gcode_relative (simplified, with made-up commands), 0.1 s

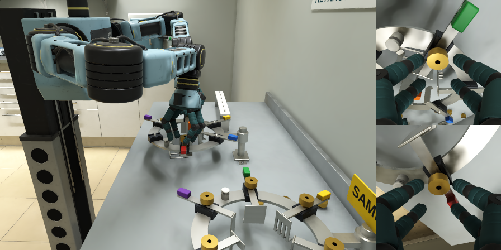R 372 -193 134, -11 -22 -97, 88 -47 0, 34, tips 19 -25 131, 19 25 131, -19 25 131, -19 -25 131. L 389 27 134, 11 -22 -97, 88 47 0, 35, tips 19 25 131, 19 -25 131, -19 -25 131, -19 25 131. Base. Camera 408 -861 452, -3 92 -39, 100 3 0

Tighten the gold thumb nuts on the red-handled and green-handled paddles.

T1 G91 G1 X3.1 Y-0.1 Z-1.2 A-0.1 B-0.1 C9.8 S15.8
T1 M100 (index) 0.0 -2.5 0.0
T2 G91 G1 X1.9 Y2.6 Z-1.0 A-0.1 B0.1 C11.9 S15.6
T2 M100 (thumb) 0.0 -2.5 0.0
T2 M100 (index) 0.0 2.5 0.0
